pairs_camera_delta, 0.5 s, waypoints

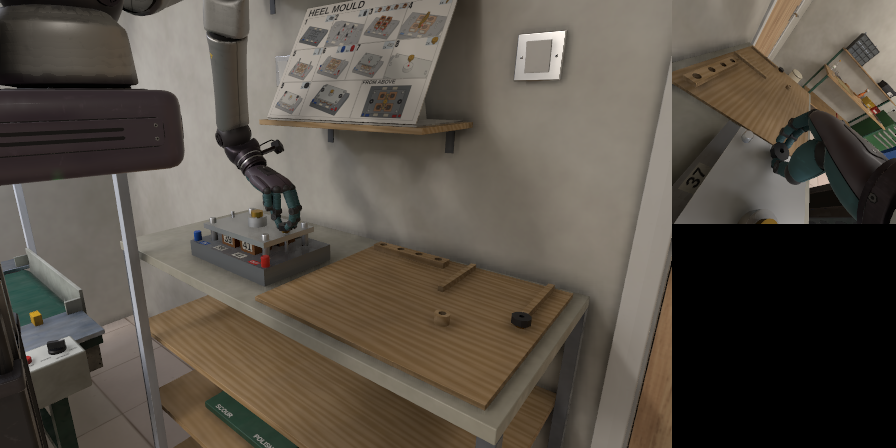R -113 -2 946, 13 98 18, 73 2 -68, 23, tips 16 28 124, 24 66 125, 6 67 125, -10 43 56, -22 42 51. Base. Camera 380, -1 -96 -29

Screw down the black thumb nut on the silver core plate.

position x=+0 y=+0 z=-1 rotation rx=-0.4 ry=-13.1 rz=-4.4 grip=+15 thumb thumb_x=-1 thumb_y=-9 thumb_z=+0 index index_x=+0 index_y=+8 index_z=+1 middle middle_x=+0 middle_y=+8 middle_z=+0 ring ring_x=+0 ring_y=-1 ring_z=+1 little little_x=+1 little_y=-1 little_z=+1 | base forward=+0 left=+0 turn_left=+0.0
